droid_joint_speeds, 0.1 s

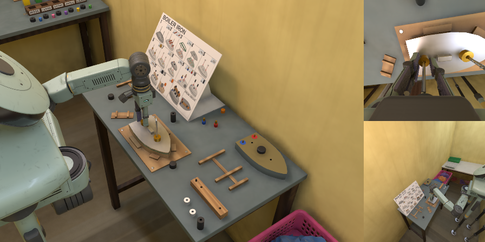R joints -89 98 75 109 77 102 165, 602 252 65, -1 0 -100, -14 -99 0, 25. Torso joints 604. Base. Camera 122 -726 1023, 41 62 -67, 83 -55 0

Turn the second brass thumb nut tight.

[-0.01, 0.01, 0.00, 0.03, 0.02, -0.01, -0.03, 0.71, 0.000, 0.000, 0.000, 0.00]
